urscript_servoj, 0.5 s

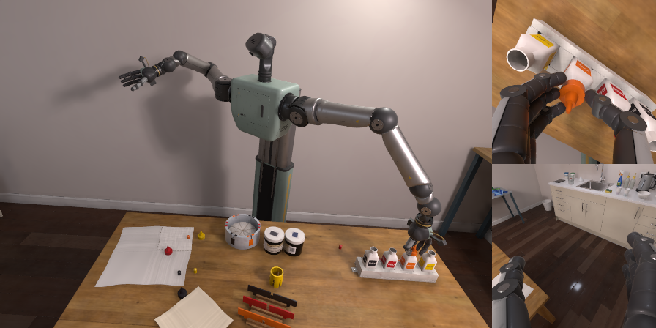R joints 87 125 -57 134 -47 -9 -155, 436 -557 609, 92 -22 -34, -22 -97 3, 126, tips 0 -75 145, 23 74 147, 0 74 147, -23 74 147. L joints -19 106 -76 69 -1 34 -110, 67 827 143, -10 4 -99, 91 -40 -11, 30, tips 0 22 145, 23 -18 146, 0 -25 147, -23 -17 146. Torso joints 830. Base. Camera 1212 829 1007, -69 -54 -49, -64 77 5
servoj([1.5169, 2.1897, -1.0005, 2.3448, -0.8150, -0.1543, -2.6986]) # right
rq_move(0) # right
set_thumb([0.000, -0.075, 0.145]) # right
set_index([0.023, 0.074, 0.147]) # right
set_middle([0.000, 0.074, 0.147]) # right
set_ring([-0.023, 0.074, 0.147]) # right
servoj([-0.3292, 1.8465, -1.3182, 1.1991, -0.0197, 0.5977, -1.9268]) # left
rq_move(194) # left
set_thumb([0.000, 0.022, 0.145]) # left
set_index([0.023, -0.018, 0.146]) # left
set_middle([0.000, -0.025, 0.147]) # left
set_ring([-0.023, -0.017, 0.146]) # left
set_torso([0.830])
set_base([0.000, 0.000, 0.0000])

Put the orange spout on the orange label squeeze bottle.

servoj([-0.3830, 1.8595, -1.3194, 1.2241, 0.0646, 0.5636, -2.1295]) # left
rq_move(222) # left
set_index([0.023, -0.019, 0.145]) # left
set_middle([0.000, -0.023, 0.147]) # left
set_ring([-0.023, -0.017, 0.145]) # left
set_base([0.000, 0.000, -0.0001])
